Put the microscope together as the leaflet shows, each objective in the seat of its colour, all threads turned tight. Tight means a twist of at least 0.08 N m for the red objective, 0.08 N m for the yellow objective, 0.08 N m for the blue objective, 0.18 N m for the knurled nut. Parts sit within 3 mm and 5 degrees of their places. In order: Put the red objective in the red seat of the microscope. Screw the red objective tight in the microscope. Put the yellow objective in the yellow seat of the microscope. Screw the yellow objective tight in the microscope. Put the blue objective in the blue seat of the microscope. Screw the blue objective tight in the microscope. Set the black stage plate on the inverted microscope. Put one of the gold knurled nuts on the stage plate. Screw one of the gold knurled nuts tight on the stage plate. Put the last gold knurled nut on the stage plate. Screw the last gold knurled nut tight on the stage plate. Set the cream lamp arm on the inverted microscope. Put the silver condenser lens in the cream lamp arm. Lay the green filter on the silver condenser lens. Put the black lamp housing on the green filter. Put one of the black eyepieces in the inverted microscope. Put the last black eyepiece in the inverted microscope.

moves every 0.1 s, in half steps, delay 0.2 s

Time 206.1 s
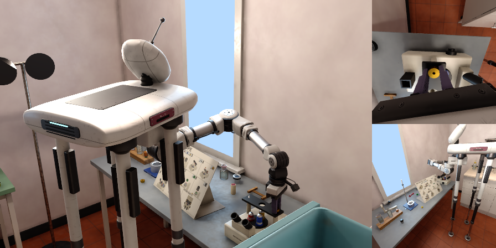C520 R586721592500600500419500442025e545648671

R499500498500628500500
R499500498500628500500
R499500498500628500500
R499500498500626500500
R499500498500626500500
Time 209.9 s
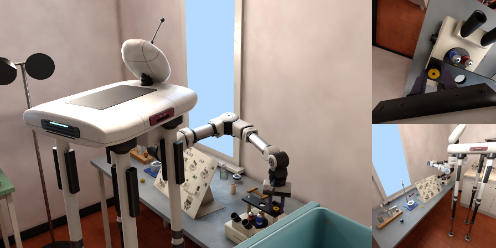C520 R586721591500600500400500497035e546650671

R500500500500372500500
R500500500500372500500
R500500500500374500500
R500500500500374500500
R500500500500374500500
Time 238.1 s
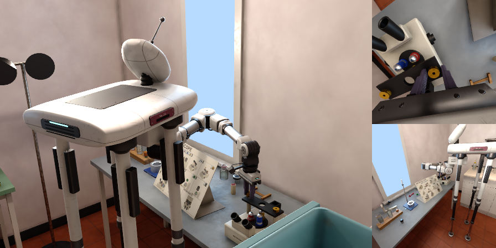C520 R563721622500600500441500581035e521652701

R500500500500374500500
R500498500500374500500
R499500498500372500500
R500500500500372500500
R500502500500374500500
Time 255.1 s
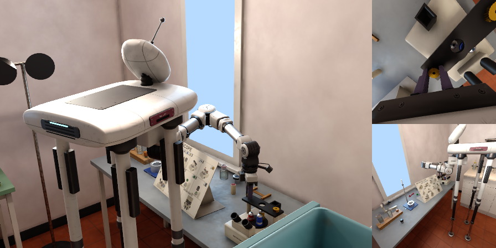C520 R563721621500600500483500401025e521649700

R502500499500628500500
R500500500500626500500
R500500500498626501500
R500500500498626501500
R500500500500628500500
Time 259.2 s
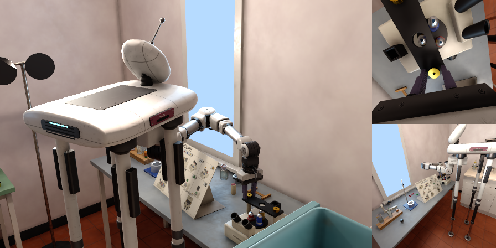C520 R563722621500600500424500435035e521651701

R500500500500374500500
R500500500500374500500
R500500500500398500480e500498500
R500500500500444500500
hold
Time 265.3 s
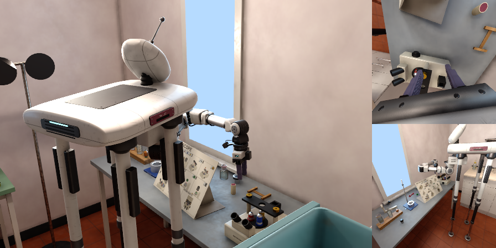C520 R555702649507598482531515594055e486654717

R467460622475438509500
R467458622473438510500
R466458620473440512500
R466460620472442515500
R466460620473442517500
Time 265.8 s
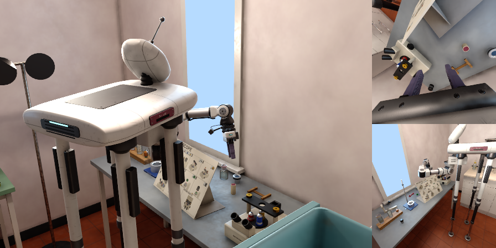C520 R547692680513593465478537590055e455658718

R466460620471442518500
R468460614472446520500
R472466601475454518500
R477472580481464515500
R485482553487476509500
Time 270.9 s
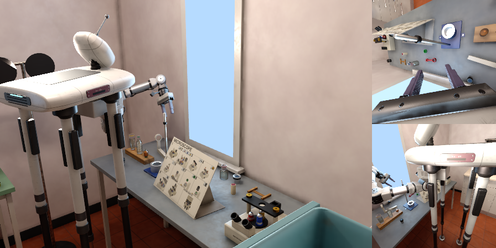C520 R466681806520583448429548551055e371656809

R471552559489476513500
R465570577486468519500
R459580587483462523500
R455586593482460526500
R455588593482460526500
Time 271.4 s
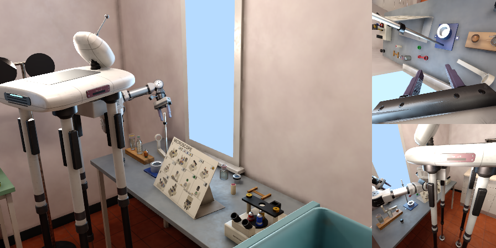C520 R459694820521580444415543529055e369662809

R457588592482462526500
R456588590482462526500
R457590588483462528500
R458594582481462528500
R467600568483464528500
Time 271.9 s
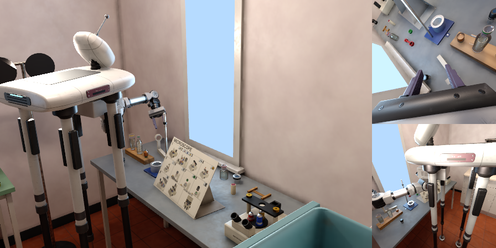C520 R448716843523575438403524492055e376670810

R476604552484468525500
R487596530487474521500
R493580513491482516500
R500556500496490509500
R501532497
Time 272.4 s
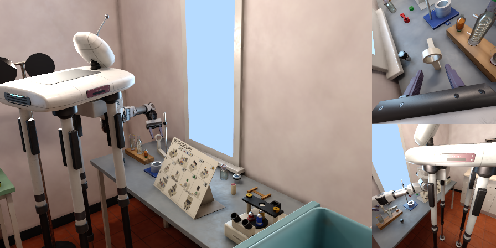C520 R442742855525571434406501465055e397680810

R502514499
hold
hold
hold
hold
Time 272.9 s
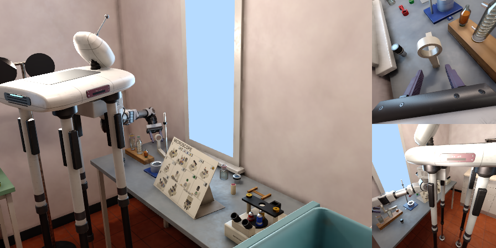C520 R442745854525571434407500464055e399682810

R500504496500498500500
R500510488500496500500
R501520477500494500500
R506528469
R511536462500496500500
R516538462500498500485e464516492
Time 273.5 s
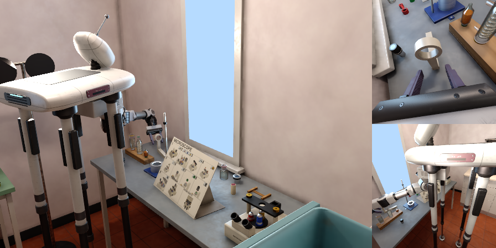C520 R443748850527571435408500462055e389684809

R513534465e474512494
R509526475
R505518484
R504512491
hold
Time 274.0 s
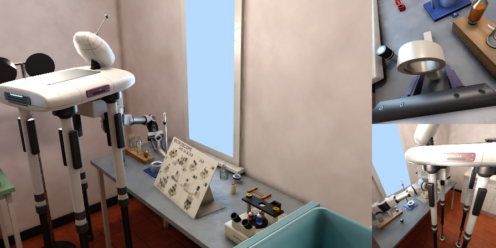C520 R446755843528571435408500461040e383688808

hold
R500500500
hold
hold
hold
hold
R500500500500500500473
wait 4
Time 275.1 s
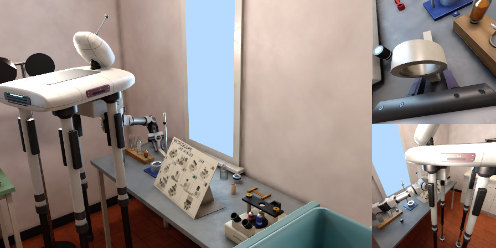C520 R446756842528571435408500461032e383688807

hold
R500496500
R502488499
R509470495504500498500
R518446488508502493500
R535428476517504489500
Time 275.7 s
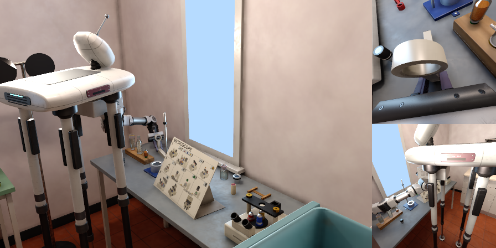C520 R446755842527571436408500461024e381687808

R558414464524506485500
R578414450533508482500
R591420441538510482500
R597428435541514480500
R600432433542514481500
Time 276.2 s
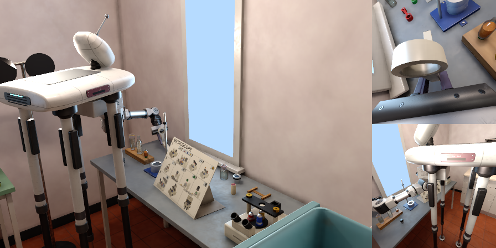C520 R461735832534582453407520469024e369677807

R600434433543514483500
R599432432542514486500
R595432427543516488500
R589432421544516489500
R579430415545516494500
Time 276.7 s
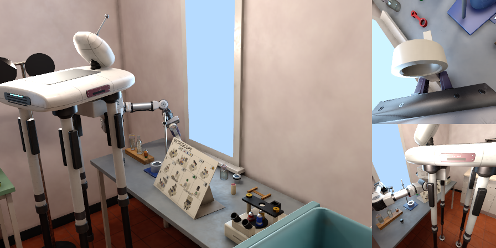C520 R483721817540589479408539489024e373665809

R568430408545516496500
R557430400545516496500
R545430395545516498500
R534430392544514501500
R528430389543514504500e600420475
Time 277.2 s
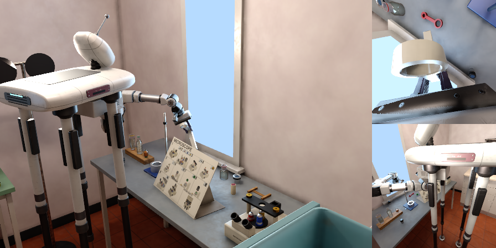C520 R502702792544589514411541521024e390643810

R524432386544514505500e614450474
R521432385546514509500e634488474
R520436386546512509500e645490461
R520444386543510511500e645464436
R518456396537508509500e626444422
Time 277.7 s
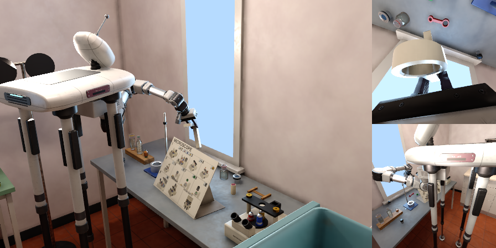C520 R508686764542580543413522544024e420632803

R514474413530508509500e602456423
R508494441519506506500e568476442
R505506468509502504500
R502508487503500501500
hold
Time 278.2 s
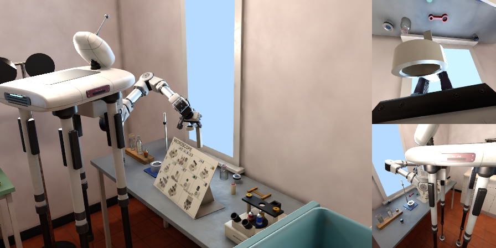C520 R511680745541571558415506552024e442623788

hold
hold
hold
B500498499
B500495498
B499490496
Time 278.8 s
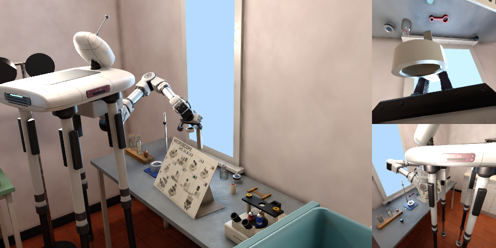C520 R511681744540571558415506552024e443623787

B498485494
B498481492
R501498497 B498477490
B497473489
B497469487
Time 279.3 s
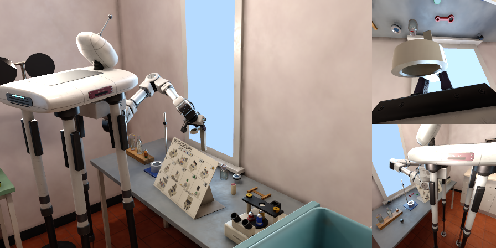C520 R520681734542571557416506555024e451623781

B496466486
B496463485
B496460484
B496458483
B495456482
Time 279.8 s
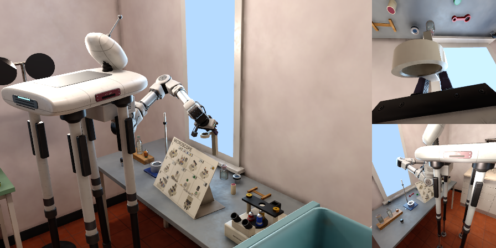C520 R534681716544571555419506558024e470623764

B495455481
B495453480
B495453480
B494452480
B494452480
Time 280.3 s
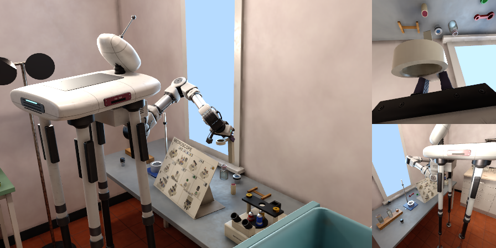C520 R556681687548571551423506564024e493623742

B495452481
B495454481
B495455481
B495457482
B496459483
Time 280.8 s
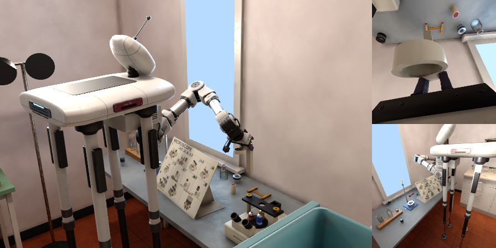C520 R573681660551571548427506569024e515623716

B496461484
B496464485
B496467487
B497471488
B498474489
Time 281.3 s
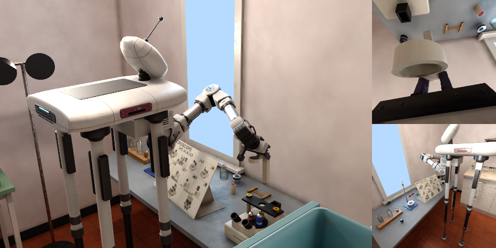C520 R586681636554571546431506572024e531623695

B498478491
B498482493
B498487495
B499492496
B500496498
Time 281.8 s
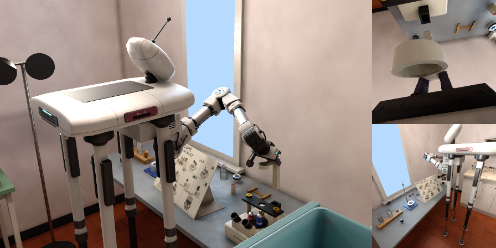C520 R593681622555571544433506574024e540623683

hold
hold
hold
hold
R499506499501502501500
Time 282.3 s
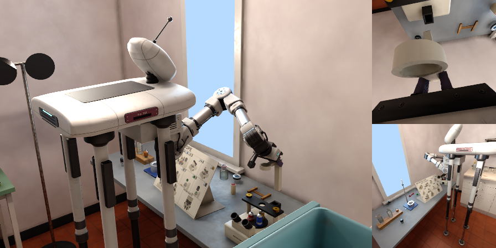C520 R593681621555571544434506575024e541623682

R497516500
R497530500503504503500
R496540499506506503500
R496546499507506504500
R496542499504506504500
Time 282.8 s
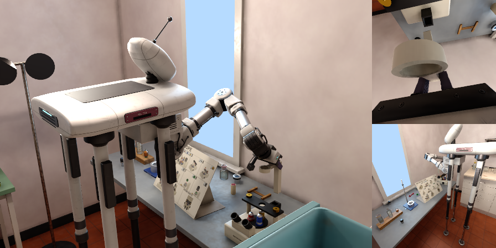C520 R593688621556570544436502577024e542625682

R497530500
R500516500
R500506500
hold
hold
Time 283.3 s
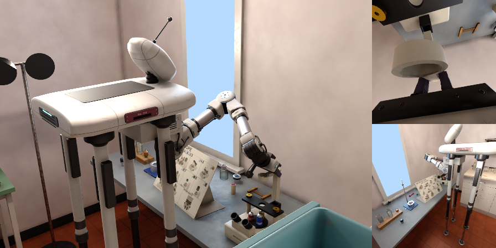C520 R593694621555571544438500578024e544627681

hold
R499502499501500499500
R499506499
R499512499503500500500
R500516500503500500500
R501520499
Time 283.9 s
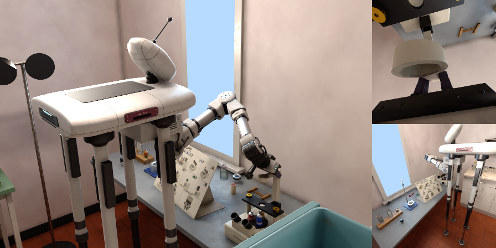C520 R593695621556570545438500578024e545628680

R500520497501500499500
R499522499
R497522500
R499522499
R500520500
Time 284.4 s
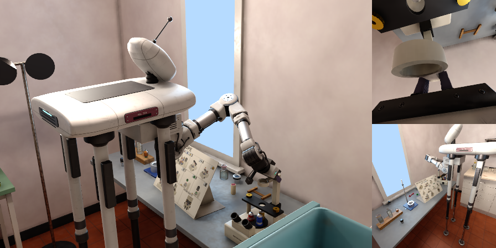C520 R593700620556569545438499578024e547630679

R500514500
R500508500
hold
hold
hold
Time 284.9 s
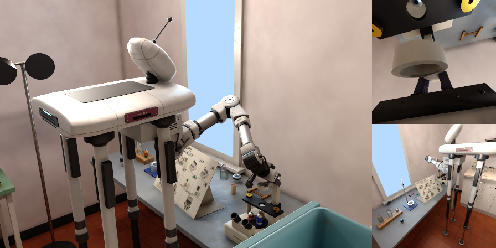C520 R593704620556569545438499578024e548632678

R497502500
R497504500
R500510500
R500516500501500501500
R500522500
R497522500
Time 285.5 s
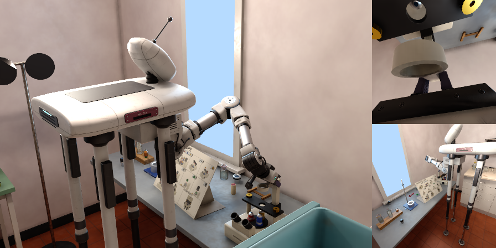C520 R593706620556569545438499578024e549633678

R499518501
R500514500
R500508500
R500504500
hold
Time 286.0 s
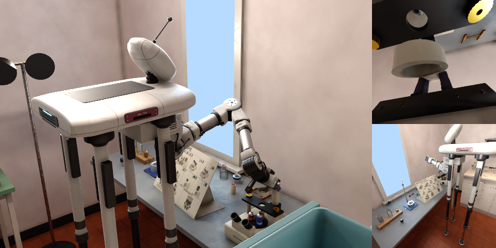C520 R593711620556569545438499578024e550636677

R499502501
hold
hold
R500504500501500501518
hold
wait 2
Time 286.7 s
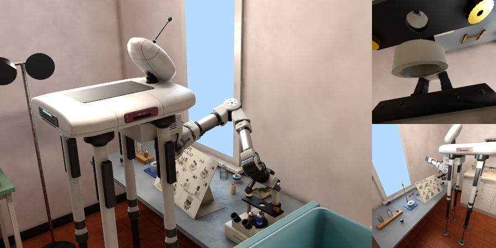C520 R592711620556569546438499578032e550636677

hold
hold
R499496499
R496492496
R489480492e499498501
R483468486497498500500e497492500
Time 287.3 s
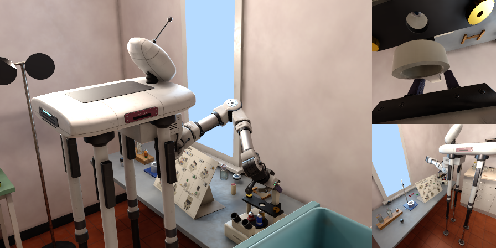C520 R592711620556569546438499578042e550635677

R472454486494496500500
R462442488490492502500
R453442505487488504528
R452454532482484504500
R456478566479478505500
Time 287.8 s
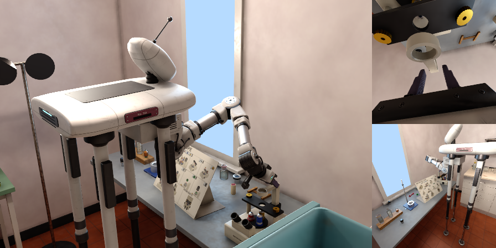C520 R586700617554572544435502576042e547631679

R460502592476476505500e418522607
R467522611476474507500e402538614
R473536619476474507500e388546609
R477542620477472509500e381544596
R480546620477472509500e375548585
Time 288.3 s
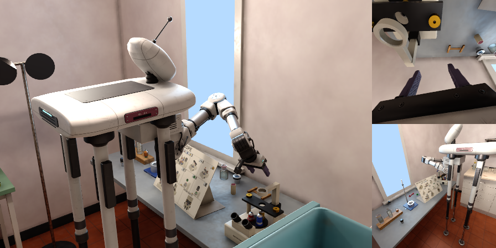C520 R576699637542582539421512561070e526636704

R482544622479472507500e375548568
R482546622479472507500
R480546620480470509500
R479544619482470510500
R479544619483470512500
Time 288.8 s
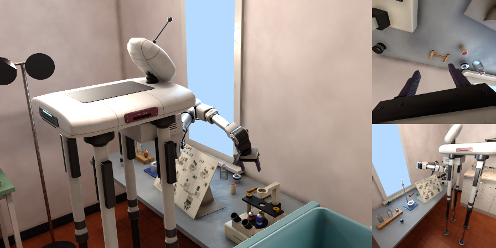C520 R570711671526592529407515535070e495648720

R480544620483470512500
R480546620485470510500e436538508
R480546620486468511500
R479550616487470513500
R480554609489472511500
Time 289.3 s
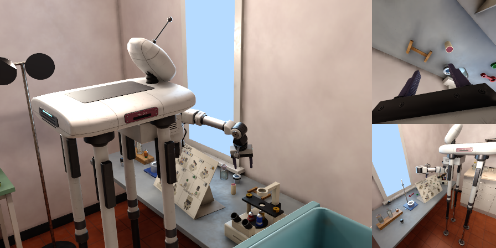C520 R566722701510597520401509507070e476656723

R484556591490476510500
R490554571494480509500
R493544544497488506500
R496530524
R499516510500498500500
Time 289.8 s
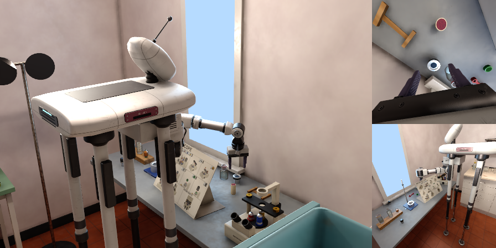C520 R562736722498599513401500488070e474662724

hold
hold
hold
hold
hold
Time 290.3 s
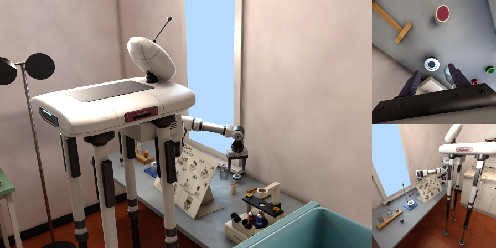C520 R562738723498599513401500487070e474663724

Re504482501
Re508456500
Re513442498
R499498501e516438496
Re510460496
hold
